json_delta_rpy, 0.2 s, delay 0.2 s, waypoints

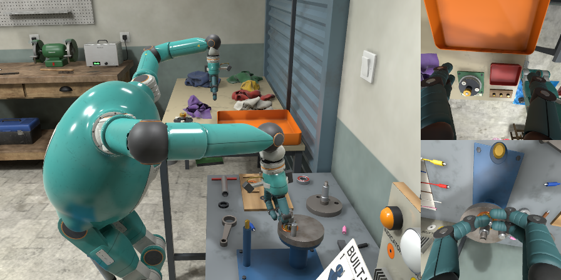R 518 -394 150, 15 -5 -99, -21 97 -8, 0, tips 0 -10 129, 12 6 130, -12 8 131. L 362 499 253, 1 0 -100, 0 -100 0, 126, tips 0 75 145, 12 -74 147, -12 -74 147. Base. Camera 344 -1220 726, 0 92 -38, 100 -1 -2

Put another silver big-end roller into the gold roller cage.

{"right": {"position": {"x": 5.0, "y": -1.4, "z": -2.4}, "thumb": {"thumb_x": 0.0, "thumb_y": 0.8, "thumb_z": 0.1}, "index": {"index_x": 0.0, "index_y": -0.8, "index_z": 0.1}, "middle": {"middle_x": 0.0, "middle_y": -1.4, "middle_z": -0.3}}, "left": {"position": {"x": 0.1, "y": -0.3, "z": -0.6}, "rotation": {"roll": 0.2, "pitch": 0.5, "yaw": 0.0}}, "base": {"forward": 0.1, "left": -0.2, "turn_left": 0.0}}
